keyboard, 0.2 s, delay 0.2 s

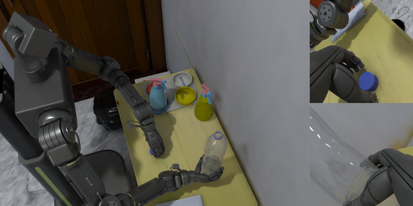R 134 1279 598, 67 -1 74, 74 0 -67, 76, tips 14 -8 103, 18 83 106, 3 79 106, -11 78 102, -23 82 89. L -120 1355 712, 0 100 0, -43 0 90, 50, tips 13 -8 104, 17 -71 105, 3 -71 105, -11 -72 102, -23 -73 92. Base. Camera 2083, -7 81 58, 100 8 0

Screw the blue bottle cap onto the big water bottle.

R> x15 L> f3 x1
